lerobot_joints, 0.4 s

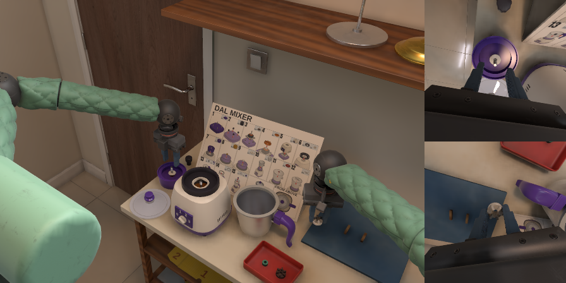R joints 99 38 -107 97 -85 78 -154, 821 -154 125, 1 0 -100, -53 85 -1, 28. L joints 108 59 -121 104 95 -73 44, 760 400 100, 0 0 -100, 4 -100 0, 42. Torso joints 693. Base. Camera -12 -413 1039, 62 50 -61, 63 -78 0
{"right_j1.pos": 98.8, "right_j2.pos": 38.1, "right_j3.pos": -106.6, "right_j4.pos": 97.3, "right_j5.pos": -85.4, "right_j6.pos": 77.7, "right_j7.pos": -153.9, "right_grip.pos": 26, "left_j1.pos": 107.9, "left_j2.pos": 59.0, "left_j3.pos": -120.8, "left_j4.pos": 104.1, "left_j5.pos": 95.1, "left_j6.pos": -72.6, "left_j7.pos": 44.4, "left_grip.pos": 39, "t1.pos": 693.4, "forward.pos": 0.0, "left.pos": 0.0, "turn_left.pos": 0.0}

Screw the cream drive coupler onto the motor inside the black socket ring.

{"right_j1.pos": 100.7, "right_j2.pos": 32.3, "right_j3.pos": -104.9, "right_j4.pos": 99.8, "right_j5.pos": -83.3, "right_j6.pos": 79.2, "right_j7.pos": -152.8, "right_grip.pos": 17, "left_j1.pos": 107.9, "left_j2.pos": 59.0, "left_j3.pos": -120.8, "left_j4.pos": 104.1, "left_j5.pos": 95.0, "left_j6.pos": -72.6, "left_j7.pos": 44.4, "left_grip.pos": 39, "t1.pos": 693.8, "forward.pos": 0.0, "left.pos": 0.0, "turn_left.pos": 0.0}
